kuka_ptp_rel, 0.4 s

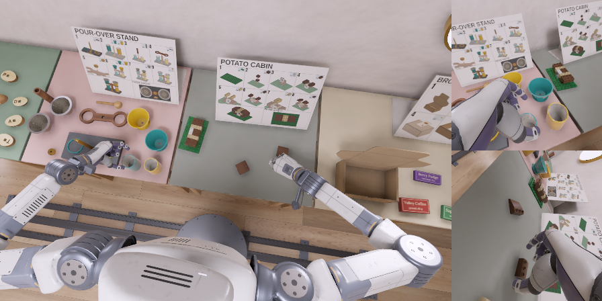R joints 58 72 -99 114 43 -16 -16, 456 -267 860, 42 -12 -90, 29 96 0, 46, tips 15 5 124, 16 88 125, 6 44 74, -10 40 66, -21 39 60. L joints -67 70 39 123 88 -27 15, 371 352 952, 0 -49 -87, -100 1 0, 39, tips 15 -10 124, 15 -85 125, 6 -43 74, -10 -40 66, -22 -39 59. Torso joints 783. Base. Camera 198 -68 1904, 26 4 -96, 15 -99 0

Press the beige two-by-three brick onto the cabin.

R: PTP_REL {A1 11.97, A2 6.57, A3 -15.48, A4 -1.64, A5 20.40, A6 7.82, A7 -21.30}
L: PTP_REL {A1 0.06, A2 0.13, A3 -0.09, A4 -0.14, A5 0.17, A6 0.05, A7 -0.10}
L: GRIP(39.7)
